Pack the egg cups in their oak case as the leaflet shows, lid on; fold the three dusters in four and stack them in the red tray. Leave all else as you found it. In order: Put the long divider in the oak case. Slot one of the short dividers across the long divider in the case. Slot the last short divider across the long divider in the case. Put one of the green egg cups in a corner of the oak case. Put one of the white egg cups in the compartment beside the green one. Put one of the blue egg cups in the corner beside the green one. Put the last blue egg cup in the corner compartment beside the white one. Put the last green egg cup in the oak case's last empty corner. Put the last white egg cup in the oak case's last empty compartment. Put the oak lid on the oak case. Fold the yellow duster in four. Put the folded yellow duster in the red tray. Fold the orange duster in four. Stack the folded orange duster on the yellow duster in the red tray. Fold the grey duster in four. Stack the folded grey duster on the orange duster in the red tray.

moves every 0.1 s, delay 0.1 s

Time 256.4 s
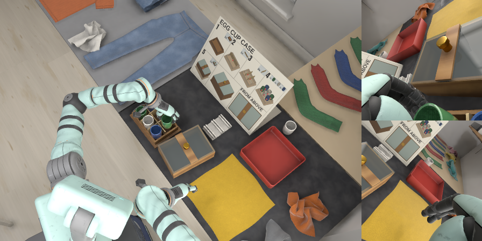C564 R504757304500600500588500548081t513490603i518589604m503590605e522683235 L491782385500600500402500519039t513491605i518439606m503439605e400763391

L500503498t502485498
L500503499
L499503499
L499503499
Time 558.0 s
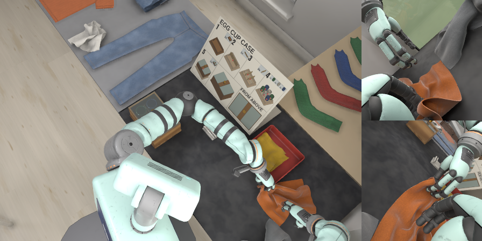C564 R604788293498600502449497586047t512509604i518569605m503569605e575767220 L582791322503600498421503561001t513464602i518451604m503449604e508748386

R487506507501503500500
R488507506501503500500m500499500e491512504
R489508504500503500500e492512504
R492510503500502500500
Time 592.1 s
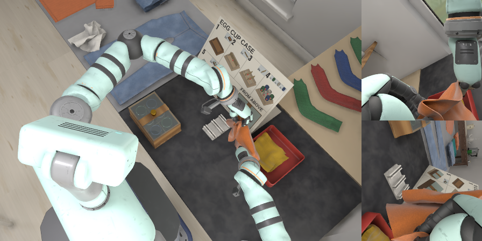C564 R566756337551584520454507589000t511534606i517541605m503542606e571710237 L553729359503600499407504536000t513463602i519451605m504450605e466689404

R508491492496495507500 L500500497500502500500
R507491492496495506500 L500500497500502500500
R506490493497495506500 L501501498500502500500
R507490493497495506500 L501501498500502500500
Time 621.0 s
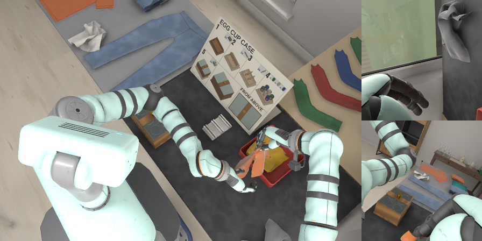C564 R565717332464592487445490583000t509535605i517540605m503543607e575689251 L562757319563565543444500583038t513486604i518435605m504435605e479726379

L512511507
L512511508
L511511509
L510510509
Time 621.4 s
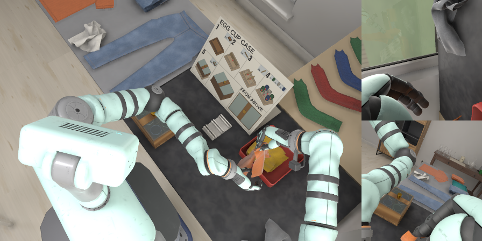C564 R565717332464592487445490583000t509535605i517540605m503543607e575689251 L569763323563565543444500583038t513486604i518435605m504435605e480726377

L508508507
L505505504
L502502502
hold
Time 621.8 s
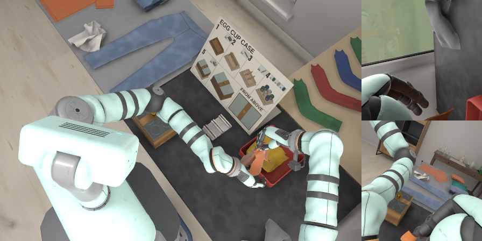C564 R565717332464592487445490583000t509535605i517540605m503543607e575689251 L573767326563565543444500583038t513486605i518435605m504435605e480726377

hold
hold
hold
hold
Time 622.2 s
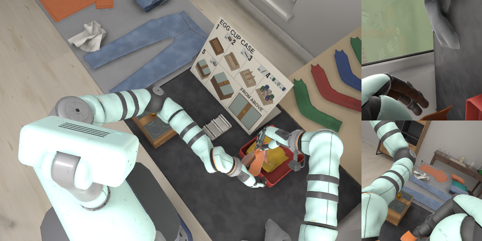C564 R565717332464592487445490583000t509535605i517540605m503543607e575689251 L573767326563565543444500583038t513486605i518435605m504435605e481726377

hold
hold
hold
hold
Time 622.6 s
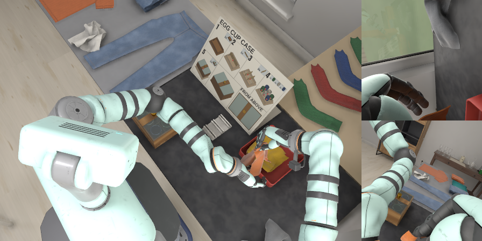C564 R565717332464592487445490583000t509535605i517540605m503543607e575689251 L573767326563565543444500583038t513486604i518435605m504435605e480726377

hold
hold
hold
hold
hold
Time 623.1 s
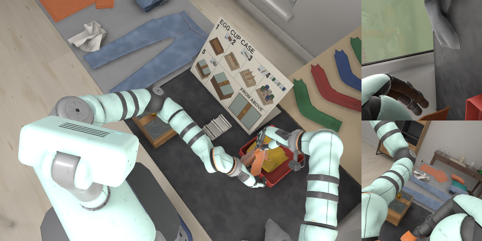C564 R565717332464592487445490583000t509535605i517540605m503543607e575689251 L573767326563565543444500583038t513486605i518435605m504435605e480726377

hold
hold
hold
hold
hold
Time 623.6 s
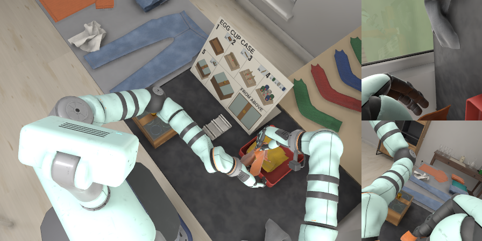C564 R565717332464592487445490583000t509535605i517540605m503543607e575689251 L573767326563565543444500583038t513486605i518435605m504435605e480726377

hold
hold
hold
hold
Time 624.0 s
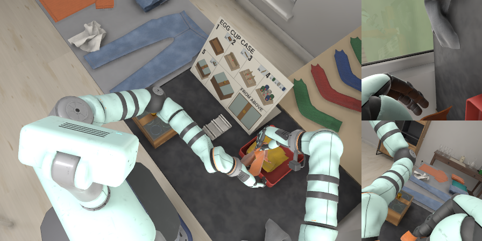C564 R565717332464592487445490583000t509535605i517540605m503543607e575689251 L573767326563565543444500583038t513486605i518435605m504435605e480726377

hold
L499499500t500498500i500501500m500502500
L499499501t500497500m500501500
L499500502t501492499i500505500m500503500
Lt500496500m500505500
L500500501t500496500i500505500m500505500
L500499501t500497500i500505500m500505500
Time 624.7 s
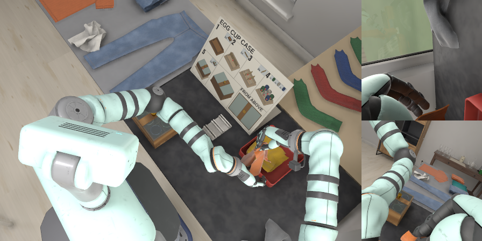C564 R565717332464592487445490583000t509535605i517540605m503543607e575689251 L573767326563565543444500583029t513480604i518439605m504438605e480726377

Lt500497500i500505500m500505500
Lt500496500i500505500m500505500
Lt499500500i500501500m500501500
Lt500494499i500504499m500502499
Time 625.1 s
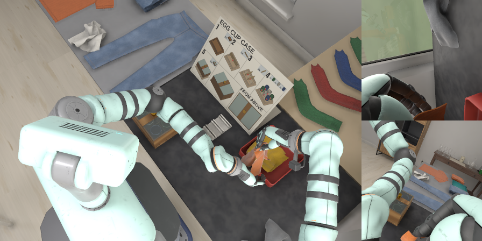C564 R565717332464592487445490583000t509535605i517540605m503543607e575689251 L573768327563565543444500583020t513477604i518445605m504445605e480726377

Lt499500500i500501500m500501500
Lt501494499i500504499m500503499
Lt500501500i500499500m500500501
Lt500497500i500501500m500501500
Lt500501501i500500501m500501501
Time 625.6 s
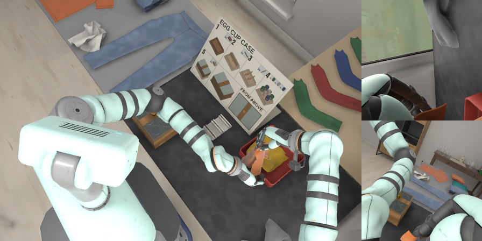C564 R565717332464592487445490583000t509535605i517540605m503543607e575689251 L573768327563565543444500583014t513474604i518448605m504447605e480726377

Lt500499500m500501499
Lt501492498i500505499m500504499
Lt500496500i500504500m500504500
Lt500498500i500502499m500501500
Lt499503501i500500501m500501500
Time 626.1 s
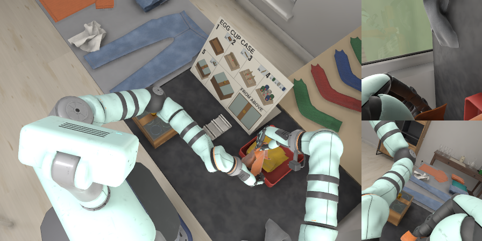C564 R565717332464592487445490583000t509535605i517540605m503543607e575689251 L573767327563565543444500583005t513469604i518451605m504451605e480726377

Lt500499500i500502500m500501500
Lt500492497i499506498m500503499
Lt500499500i500502499m499500500
Lt500496499i500503499m500501500
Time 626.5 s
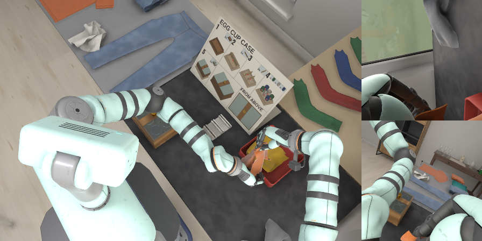C564 R565717332464592487445490583000t509535605i517540605m503543607e575689251 L573767327563565543444500583001t513467603i517454604m504452604e480726377

Lt501493498i500505498m500502499
Lt501489496i499507497m500504498
Lt501487495i499508497m500504498
Li499509497
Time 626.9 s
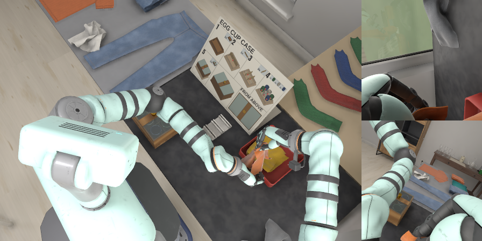C564 R565717332464592487445490583000t509535605i517540605m503543607e575689251 L573767327563565543444500583000t513465603i517455604m503455603e480726377

Lt502488495
Lt502488495m500502500
Lt502487495i500510496
hold
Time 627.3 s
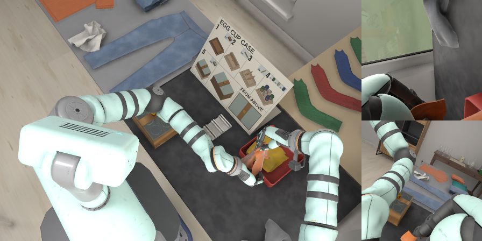C564 R565717332464592487445490583000t509535605i517540605m503543607e575689251 L573767327563565543444500583000t513465603i517455605m503456603e480726377

Lm500502499
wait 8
R500496498500502500500 L498497502500501501500e503492504
R502494495499503500500 L496495504501502503500
R504491493499504500500 L495493506502503505500
R505490491499506500500 L495492508502504506500
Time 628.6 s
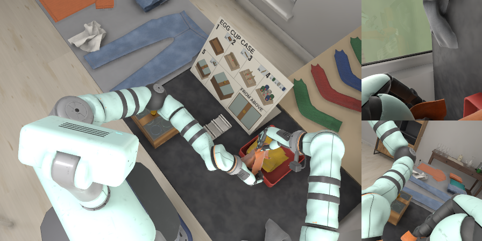C564 R565716331464592488447490584000t509535605i517540605m503543607e575688250 L573767327562566542445498584000t513465603i518455605m503456603e481723378

R505490491499507501500 L494490508502505507500
R506491491499507501500 L494490509502504508500
R506492491499507501500 L494491509502504508500
R506493490499506501500 L494490508502505508500
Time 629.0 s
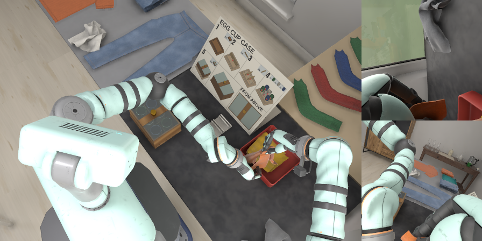C564 R568713328462592490456491589000t509535605i517540605m503543607e576686244 L570764331558571541451490587000t513464603i518455605m503456603e484713383

R506493490499506501500 L494490508501505508500
R506494491499507501500 L494491508501504507500
R506496492499507500500 L494491509502504507500
R506497492499507500500 L494491508502505508500
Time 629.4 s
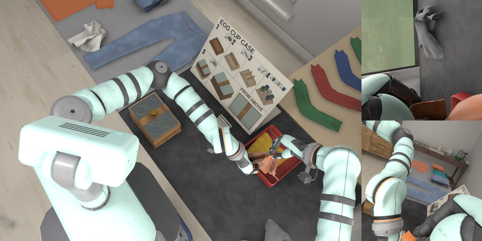C564 R572711324459591493465492593000t509535605i517540605m503543607e576685238 L568760334553576538459483590000t513464603i518455605m503456603e486702387

R506497492499507501500 L494491508502505508500
R506498492499507501500 L494491508502504507500
R505499492499507501500 L494490509502504507500
R505500493498506500500 L494490509502505508500e502480500
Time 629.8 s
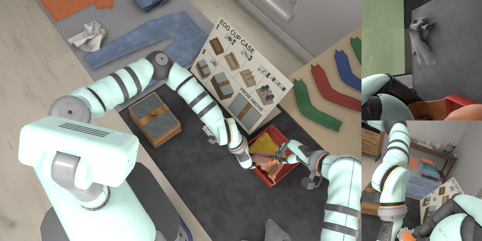C564 R575710320458590496476493597000t509535605i517540605m503543607e575684233 L566757338547580537468476592000t512464603i518455605m503456603e487692388

R504501494498506500500 L494491508502505508500e502483499
R505502494499507501500 L494492508502504508500e503488498
R505503494499507501500 L494491508502504507500e502491499
R504503494499507500500 L494491508502504507500
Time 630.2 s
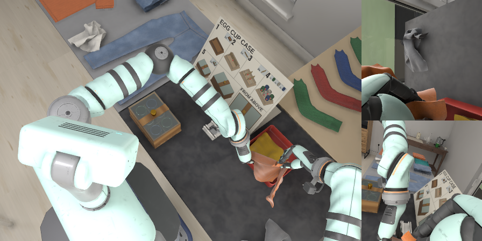C564 R578712317456590499487495599000t509535605i517540605m503543607e575684228 L563753342539585537479470593000t512464603i518455605m503456603e488683388

R504503495499507500500 L494491509502504508500
R503505496499507501500 L494491509502505508500
R503505496499507501500 L494491509502505507500
R503506497499507500500 L493492508502504507500
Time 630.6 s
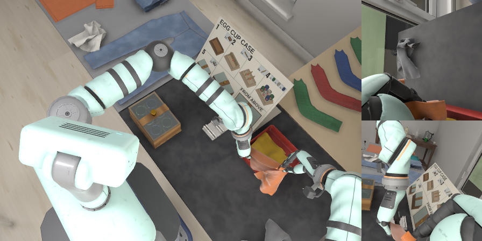C564 R580714315455589502496496600000t509535605i517540605m503543607e574684225 L561750345533587536488466593000t512464603i518455605m503455603e488681388

R503507498499507500500e499499496 L494492509502504507500
R503507498499507501500 L494492509502504507500
R502507498499507501500 L494491508502504507500
R501508499498507500500 L494491508502505508500t503487495i499510496
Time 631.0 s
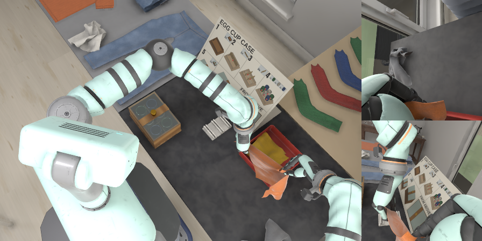C564 R582718314454589506508497600000t509535605i517540605m503544608e573685221 L559747349525590537499462593000t512464603i518455605m503455604e488679387

R500509500499506500500 L494492509502505508500m501504499
R500509501499507500500 L493492509502504507500
R500510501499507500500 L493492508502504507500i499511496
R500510502499507501500 L494492508502504507500
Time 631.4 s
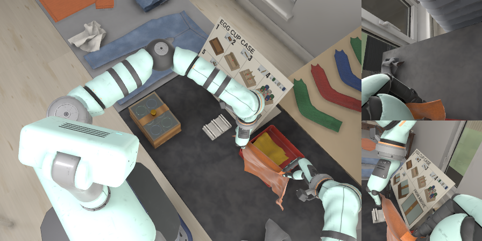C564 R583723315454588509517499599000t509535605i517540605m503544608e573686220 L557744352518591538509460591000t511463603i518455605m503453605e489677386

R499510503499507501500 L494492509502504507500
R498511503499507500500 L494491509502505507500t504488495m500506497
R498511504498507500500 L493491509502505508500
R498511505498507500500 L493492509502504508500
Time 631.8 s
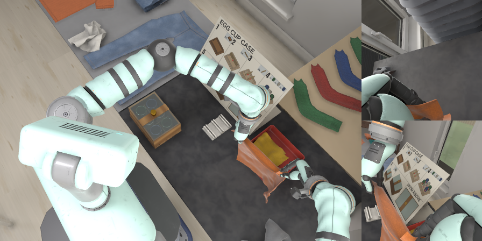C564 R583729316454588513528501596000t509535605i517540605m503545608e572687219 L554740356510592539522460589000t510462602i518456605m503453605e491675383

R497512506499507500500 L494492509503504507500
R497512506499507500500 L494492508503504507500
R497509505499506500500 L494493507502504505500
R497505504499504500500 L495494506501503504500
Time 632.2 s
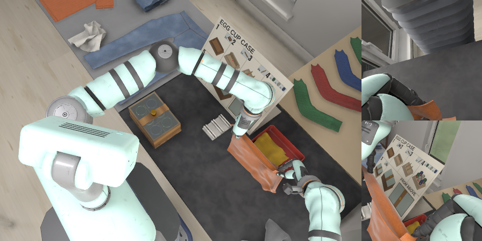C564 R582734319454588516537503593000t509535605i517540605m503545608e573689220 L552737359503591541531460586000t510462602i518456605m503453605e493674381

R497502502
hold
hold
hold
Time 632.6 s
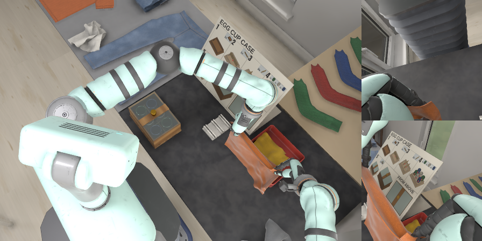C564 R581736320454587517540503592000t509535605i517540605m503545608e573689221 L551736360501591541535461585000t510462602i518456605m503453605e493674380

hold
hold
hold
hold
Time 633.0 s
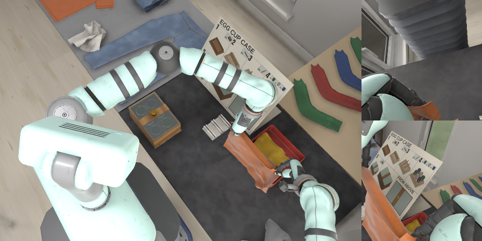C564 R581736320455587517540503592000t509535605i517540605m503545608e573689221 L551736360501591542535461585000t510462602i518456605m503453605e493674380

hold
hold
hold
hold
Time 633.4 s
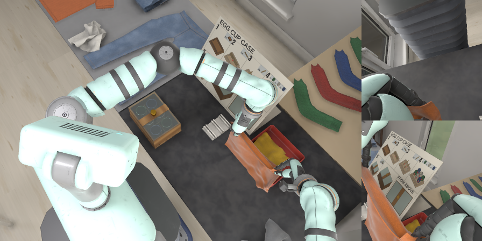C564 R581736320455587517540503592000t509535605i517540605m503545608e573689221 L551736360501591542535461585000t510462602i518456605m503453605e493674380

hold
hold
hold
hold
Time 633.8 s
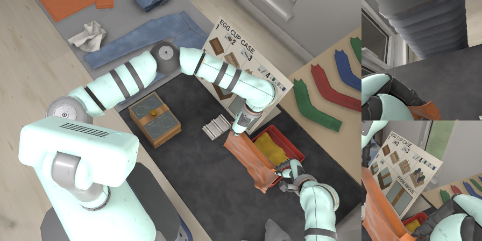C564 R581736320455587517540503592000t509535605i517540605m503545608e573689221 L551736360501591542535461585000t510462602i518456605m503453605e493674380

hold
hold
hold
hold
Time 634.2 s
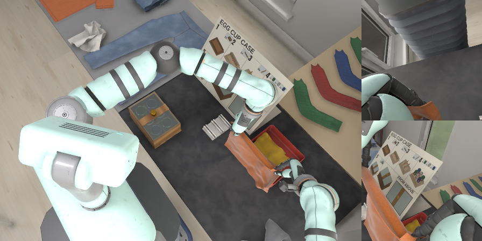C564 R581736320455587517540503592000t509535605i517540605m503545608e573689221 L551736360501591542535461585000t510462602i518456605m503453605e493674380

hold
hold
hold
hold
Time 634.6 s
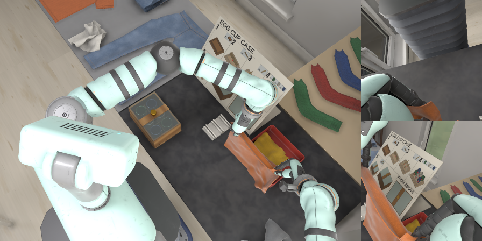C564 R581736320455587517540503592000t509535605i517540605m503545608e573689221 L551736360501591542535461585000t510462602i518456605m503453605e493674380

hold
hold
hold
hold
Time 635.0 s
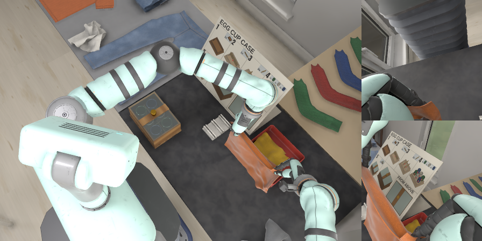C564 R581736320455587517540503592000t509535605i517540605m503545608e573689221 L551736360501591542535461585000t510462602i518456605m503453605e493674380

hold
hold
hold
R500503500 L499503501
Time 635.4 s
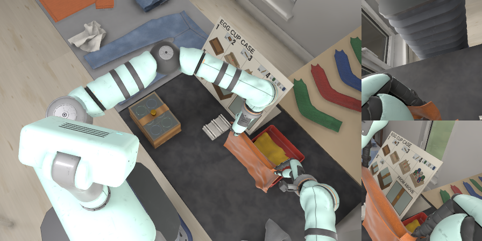C564 R581736320455587517540503592000t509535605i517540605m503545608e573689221 L551736360501591542535461585000t510462602i518456605m503453605e493674380

R501508501 L499508501
R501512502 L500513502
R501516502 L500516501e504509496
R500517501499501500500 L499517500501500500500
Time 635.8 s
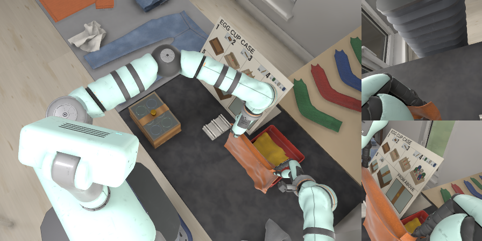C564 R582741321454587517540503592000t509535605i517540605m503545608e573691222 L552741360500591542535461585000t510462602i518456605m503453605e494676380

R499516500 L499517500
R498516499 L498517500
R497517498e499507502 L496517498
R494516496 L494516497
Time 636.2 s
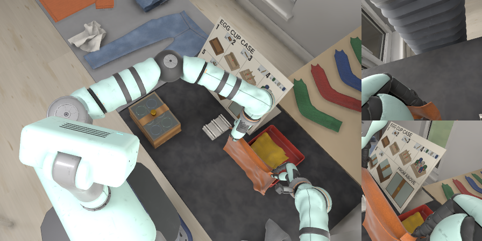C564 R582750321454587517541504591000t509535605i517540605m503545608e572696223 L552750360500591542535460585000t510462602i518457605m503453605e495681378

R492516495 L491516496
R492515494499500498500 L490515495499499498500
R491514494 L490514495
R490513494499500498500 L489514494498499498500
